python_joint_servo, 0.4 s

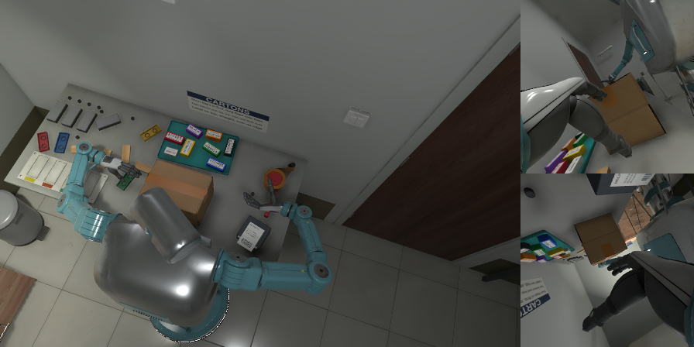R joints 43 72 -64 99 -12 55 -46, 443 -217 259, 66 74 17, -64 66 -40, 96, tips 15 -12 123, 22 106 124, 4 106 125. L joints 19 45 -4 60 123 -108 -92, 352 347 138, -14 -70 -70, -14 72 -68, 96, tips 15 12 123, 21 -106 124, 5 -106 125. Torso joints 355. Base. Camera -159 -287 1758, 41 5 -91, 30 -95 8
right.servo_j([0.751, 1.258, -1.109, 1.732, -0.203, 0.961, -0.811])
right.gripper.move(0.096)
right.move_thumb(0.015, -0.012, 0.123)
right.move_index(0.022, 0.106, 0.124)
right.move_middle(0.004, 0.106, 0.125)
left.servo_j([0.326, 0.787, -0.074, 1.045, 2.145, -1.881, -1.614])
left.gripper.move(0.096)
left.move_thumb(0.015, 0.012, 0.123)
left.move_index(0.021, -0.106, 0.124)
left.move_middle(0.005, -0.106, 0.125)
torso.move(0.355)
base.move(0.000, 0.000, 0.000)

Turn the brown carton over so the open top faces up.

right.servo_j([0.629, 1.286, -1.086, 1.915, 0.139, 0.706, -0.938])
right.move_thumb(0.015, -0.013, 0.124)
right.move_index(0.021, 0.106, 0.125)
left.servo_j([0.325, 0.788, -0.073, 1.048, 2.145, -1.880, -1.613])
left.move_middle(0.005, -0.107, 0.125)
